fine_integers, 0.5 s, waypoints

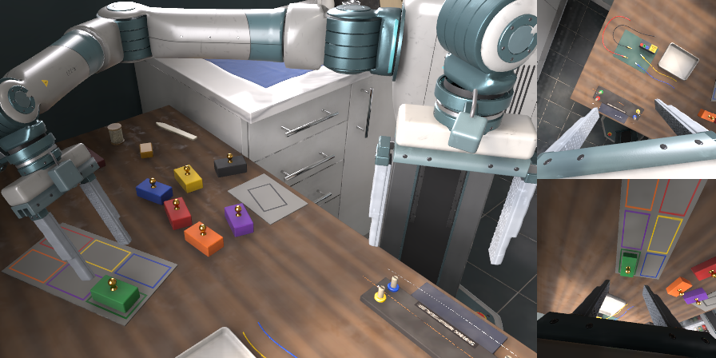R 495 -568 105, 10 46 -88, -98 21 0, 76. L 514 -93 246, 0 0 -100, 0 -100 0, 128. Camera 978 -185 643, -79 -19 -58, -23 97 -1
49516,-56770,10519,-17158,21256,4219,7572,51372,-9327,24578,-31397,20,23,12800

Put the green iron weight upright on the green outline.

49546,-56738,13051,-17171,21246,4277,7572,51383,-9338,24576,-31403,18,5,12800
